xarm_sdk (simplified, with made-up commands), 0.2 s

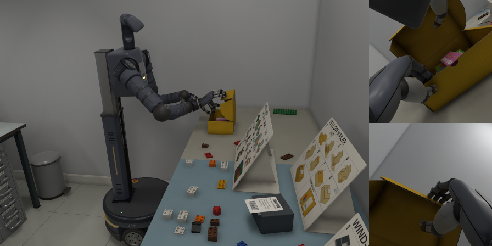R 608 -63 192, 92 15 -35, 36 -5 93, 52, tips 15 16 124, 22 82 125, 4 85 124, -12 84 122, -27 83 109. L 536 47 69, 51 -14 -85, -81 24 -53, 0, tips 16 -43 123, 21 -57 125, 3 -54 126, -12 -54 122, -28 -70 109. Base. Camera 547 -1837 726, -9 93 -36, 100 8 -5
right.set_servo_cartesian([608.0, -63.3, 192.3, 110.7, -5.5, 97.0])
right.set_gripper_position(462)
right.move_thumb(14.9, 16.3, 124.1)
right.move_index(22.2, 82.1, 124.5)
right.move_middle(4.2, 85.0, 124.0)
right.move_ring(-12.3, 84.0, 121.7)
right.move_little(-27.5, 82.8, 109.1)
left.set_servo_cartesian([536.3, 47.4, 68.7, -148.0, 0.4, -106.3])
left.set_gripper_position(0)
left.move_thumb(15.9, -42.7, 123.3)
left.move_index(20.6, -56.7, 124.6)
left.move_middle(3.2, -53.5, 126.0)
left.move_ring(-12.3, -53.7, 121.7)
left.move_little(-27.8, -70.2, 109.3)
base.move(0.0, 0.0, 0.0)

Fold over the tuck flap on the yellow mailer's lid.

right.set_servo_cartesian([611.9, -64.3, 175.6, 113.0, -5.8, 96.8])
right.set_gripper_position(508)
right.move_thumb(14.9, 11.3, 124.1)
right.move_index(21.2, 83.1, 124.5)
right.move_middle(4.2, 83.0, 125.0)
right.move_ring(-13.2, 83.0, 122.7)
right.move_little(-27.6, 84.1, 109.3)
left.set_servo_cartesian([537.0, 47.5, 68.4, -148.0, -0.1, -106.2])
left.set_gripper_position(5)
left.move_thumb(17.9, -67.6, 110.3)
left.move_index(20.6, -43.7, 119.6)
left.move_middle(4.5, -43.2, 120.9)
left.move_ring(-11.5, -49.4, 120.0)
left.move_little(-26.8, -66.2, 108.3)
